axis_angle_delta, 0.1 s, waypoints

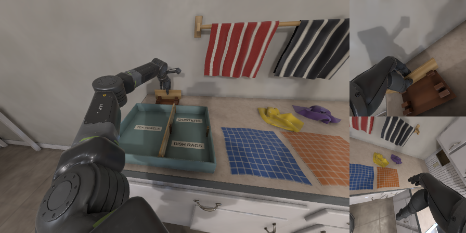R 418 -248 488, 0 0 -100, 100 0 0, 96, tips 15 -12 123, 21 106 124, 4 106 125, -13 107 122, -28 104 102. L 568 639 82, 0 0 -100, -80 -60 0, 0, tips 16 -37 123, 22 -52 125, 9 -52 125, -13 -51 121, -27 -50 109. Base. Head 45 35. Camera 74 64 434, 56 58 -60, 71 -71 -3

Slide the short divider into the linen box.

right position: -0.1 0.0 0.0; rotation: 0.84 -0.54 -0.03 0.1
left position: 0.0 0.0 1.0; rotation: 0.01 -0.30 -0.95 0.2; gripper: 0.1; thumb: 0.5 -3.9 -2.3; index: -0.3 1.9 -1.1; middle: -0.3 1.3 -0.7; ring: 0.1 0.6 -0.3; little: 0.0 0.2 -0.1
base: 0.0 0.1 -0.1
head: -0.3 -0.6
